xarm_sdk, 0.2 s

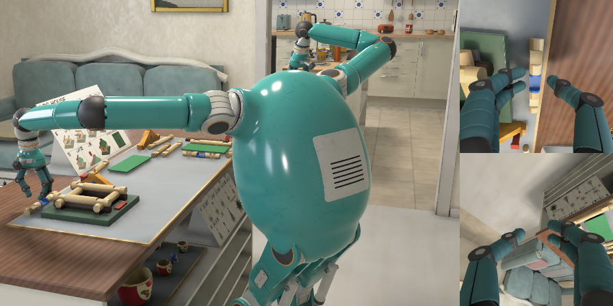R 405 -399 285, 27 -12 -95, 1 99 -12, 32, tips 0 -25 145, 12 24 147, -12 24 147. L 453 648 61, 1 0 -100, 79 62 1, 30, tips 0 24 145, 12 -23 147, -12 -23 147. Base. Camera -1129 1068 669, 77 -57 -30, -60 -80 -1
right.set_servo_cartesian([404.6, -398.9, 284.9, -173.0, 15.9, -178.8])
right.set_gripper_position(216)
right.move_thumb(0.0, -25.1, 145.4)
right.move_index(11.5, 24.1, 146.8)
right.move_middle(-11.5, 24.1, 146.8)
left.set_servo_cartesian([453.1, 648.1, 61.4, 179.7, 0.6, 128.2])
left.set_gripper_position(204)
left.move_thumb(0.0, 24.2, 145.5)
left.move_index(11.5, -23.3, 146.6)
left.move_middle(-11.5, -23.1, 146.8)
base.move(0.0, 0.0, 0.0)

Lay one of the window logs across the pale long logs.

right.set_servo_cartesian([404.6, -398.9, 284.8, -173.0, 15.9, -178.8])
right.move_thumb(0.0, -25.0, 145.4)
right.move_index(11.5, 24.0, 146.9)
right.move_middle(-11.5, 24.0, 146.9)
left.set_servo_cartesian([452.2, 648.4, 60.5, 179.7, 0.6, 128.2])
left.set_gripper_position(207)
left.move_index(11.5, -23.4, 146.5)
left.move_middle(-11.5, -23.2, 146.8)
base.move(0.1, -0.1, 0.0)
